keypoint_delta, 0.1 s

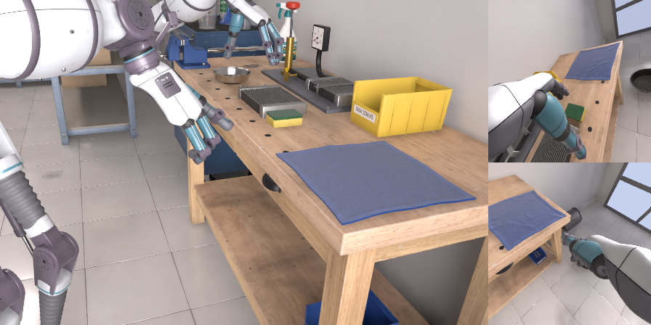R -109 332 801, 0 88 47, 68 35 -65, 0, tips 83 118 99, 33 100 130, 7 105 138. L 25 248 1216, 0 100 0, -91 0 42, 119, tips 21 14 152, 30 -130 154, 6 -130 154. Camera 1324, 1 43 90, 100 -3 0

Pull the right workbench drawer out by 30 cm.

R503531505511481526508485526t500500500i500501501m500500500 L500500500
